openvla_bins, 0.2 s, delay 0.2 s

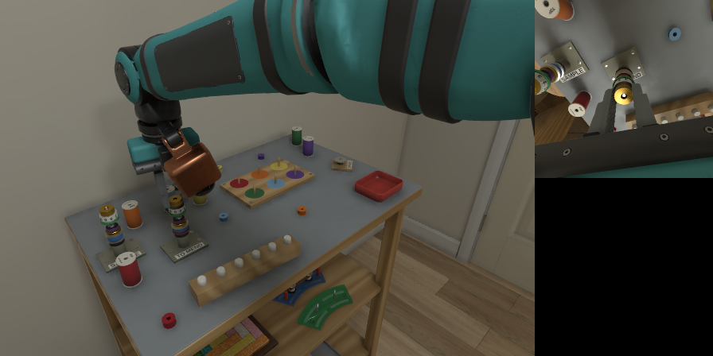R -170 36 631, 3 87 49, 88 -25 39, 23. Camera 456, -3 -87 -50

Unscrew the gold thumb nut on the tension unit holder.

128 128 127 129 141 135 79
